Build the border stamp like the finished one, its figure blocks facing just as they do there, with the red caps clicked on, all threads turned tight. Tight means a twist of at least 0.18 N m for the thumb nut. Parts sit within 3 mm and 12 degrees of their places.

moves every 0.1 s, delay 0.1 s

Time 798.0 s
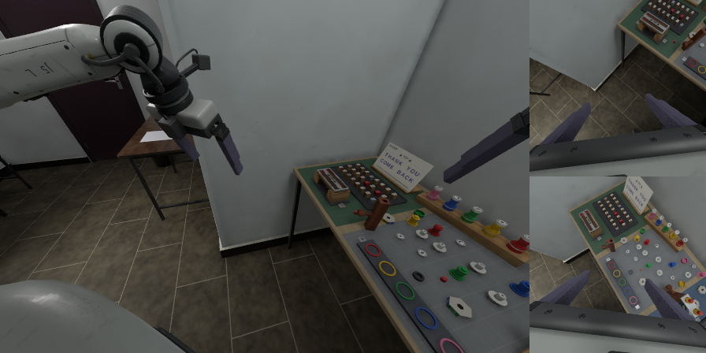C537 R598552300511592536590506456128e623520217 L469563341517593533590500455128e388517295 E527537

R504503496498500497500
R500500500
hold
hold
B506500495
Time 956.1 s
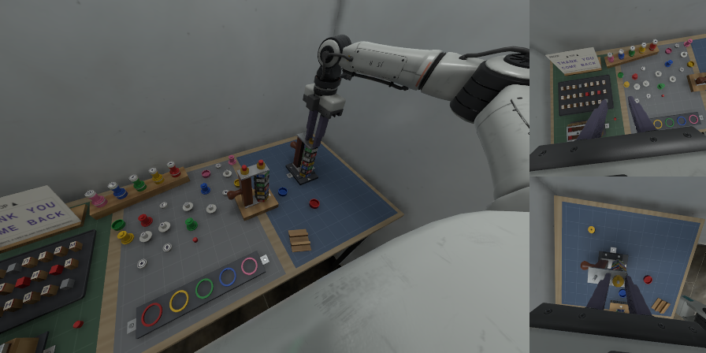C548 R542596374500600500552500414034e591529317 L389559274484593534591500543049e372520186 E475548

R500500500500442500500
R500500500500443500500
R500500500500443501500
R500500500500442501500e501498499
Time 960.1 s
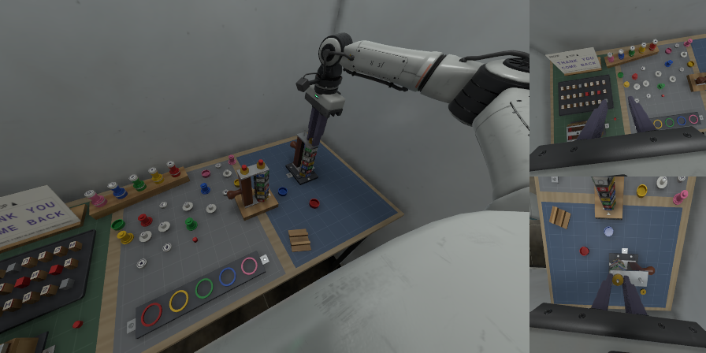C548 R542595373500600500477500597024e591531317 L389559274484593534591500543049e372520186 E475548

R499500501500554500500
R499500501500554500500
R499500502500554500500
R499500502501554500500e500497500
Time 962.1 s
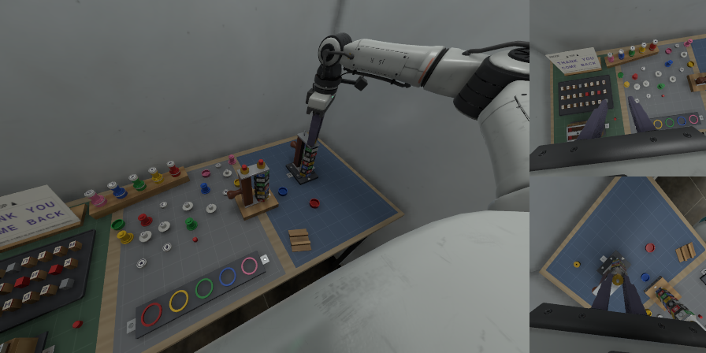C548 R541595373499600500450499413024e591528317 L389559274484593534591500543049e373520186 E475548

hold
R501500501500500500510
hold
hold
hold
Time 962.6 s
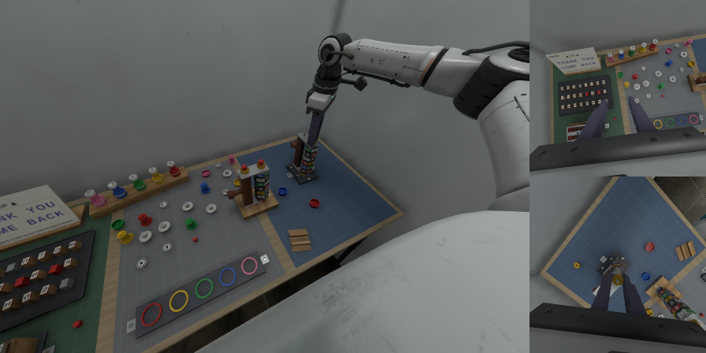C548 R541595374499600500449500414034e591528317 L389559274484593534591500543049e373520186 E475548

R500500499500495500500
R500500499500475500500
R500500500500454500500
R500500500500444500500
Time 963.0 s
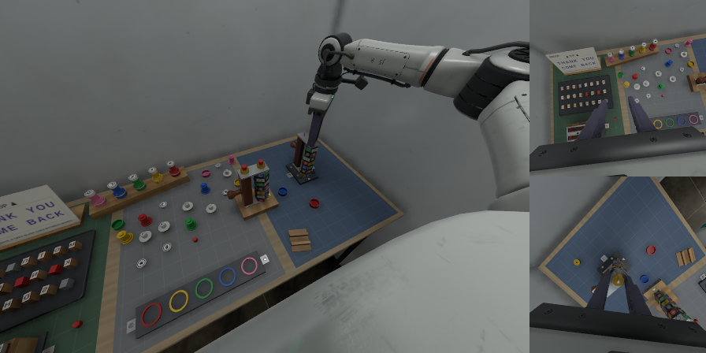C548 R542595374499600500464500407034e591528317 L389559274484593534591500543049e373520186 E475548

R500500500500442500500
R500500500500442500500e499497500
R500500500500442500500
R500500500500442500500
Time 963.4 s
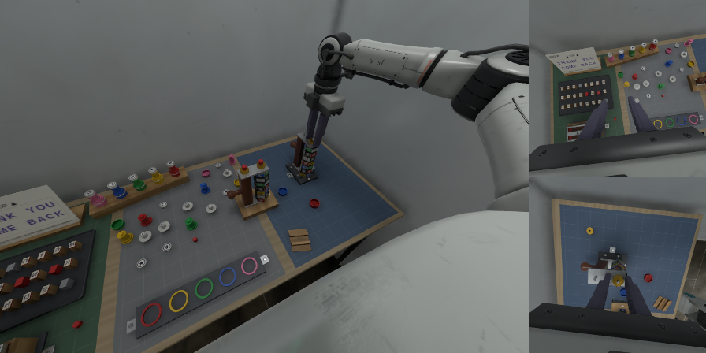C548 R542595373500600499548499412034e591528317 L389559274484593534591500543049e372520186 E475548

R500500500500442501500
R500500500500442501500
R500500500501443500500
R500500500500443500500
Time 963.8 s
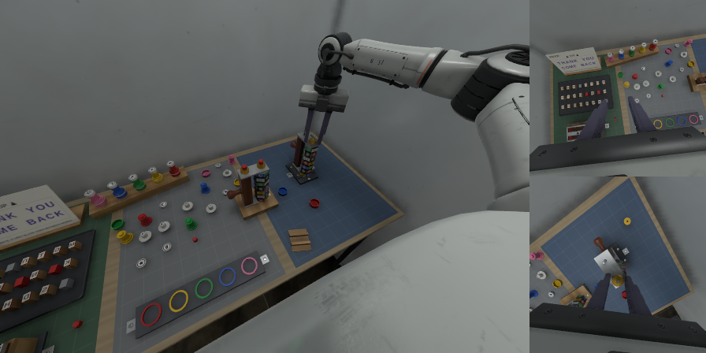C548 R541595373500600499598500482034e591529317 L389558274484593534591500543049e372520186 E475548

R500500500500442500500
R500500500500442501500e500497500
R500500500500442501500
R499500501500442500500
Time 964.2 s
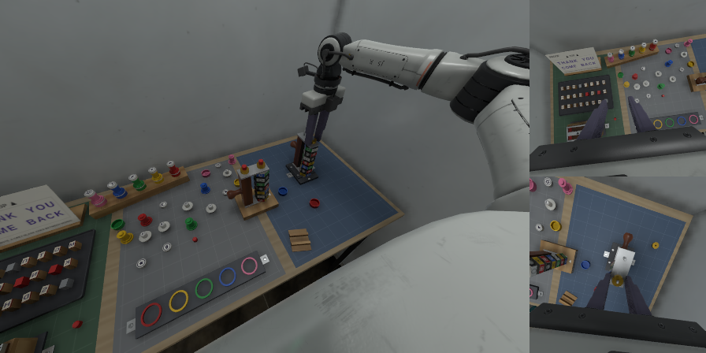C548 R542595373500600500576500564034e591529317 L389558274484593534591500543049e373520186 E475548

R500500500500442500500
R500500500500442500500
R500500500500442500500
R500500500500443500500
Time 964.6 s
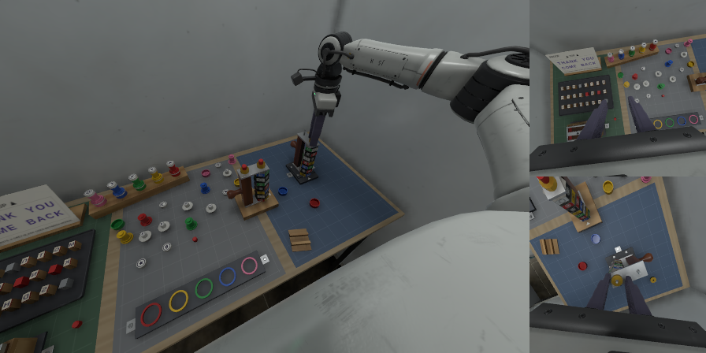C548 R541595374500600500498500600034e591529317 L389558274484593534591500543049e373520186 E475548

R500500500500443500500
R501500500500442500500e500497500
R501500500499442500500
R500500500500442500500
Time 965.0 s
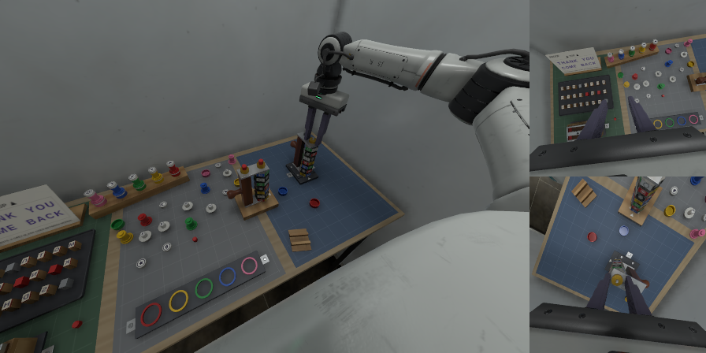C548 R541595374500600500422500562034e591530317 L389558274484593534591500542049e373520186 E475548

R499501500500442500500
R500500500500442500500
R500500500500446500500
R500500500500467500500
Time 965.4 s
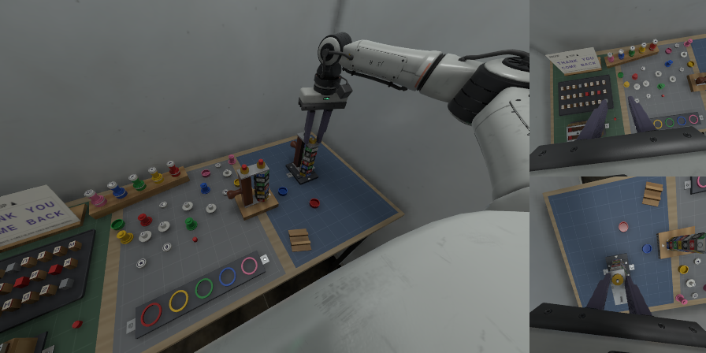C548 R541595374500600500402500478034e591530317 L389558274484593534591500543049e373520186 E475548

R500500500500489500500
hold
hold
R500500500500500500466
hold
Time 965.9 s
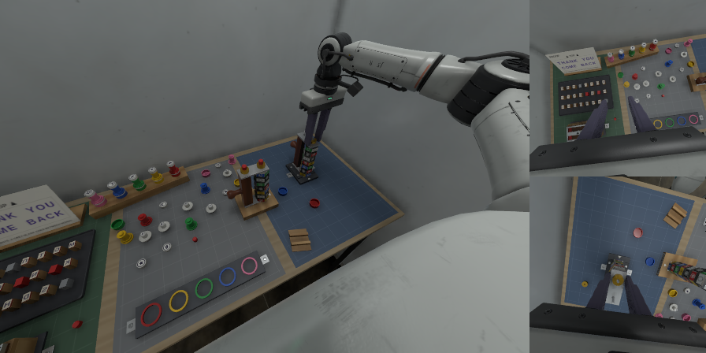C548 R541595374500600500413500451034e591531317 L389558274484593534591500543049e373520186 E475548

hold
hold
R500500500500505500500
R500500500500525500500
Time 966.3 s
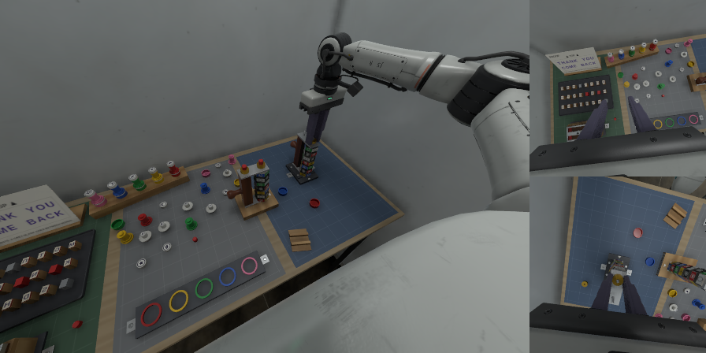C548 R541595374500600500413500451024e591531317 L389558274484593534591500543049e373520186 E475548

R500500500500546500500e500497500
R500500500500556500500
R500500500500558500500
R500500500500558500500
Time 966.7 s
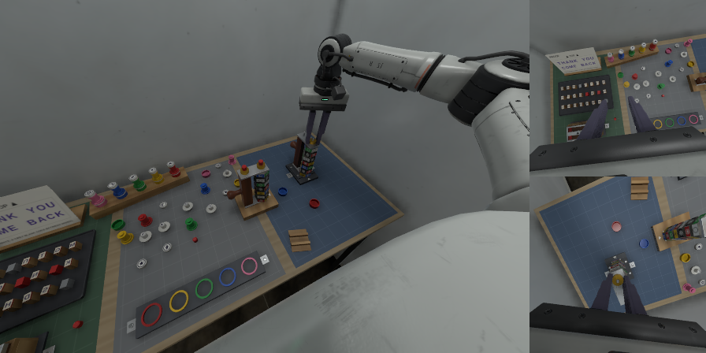C548 R541596374500600500402500518024e591531317 L389559274484593534591500542049e372520186 E475548

R500500500500557500500
R499500500500557500500e499495500
R499500500500558500500
R499500501500558500500
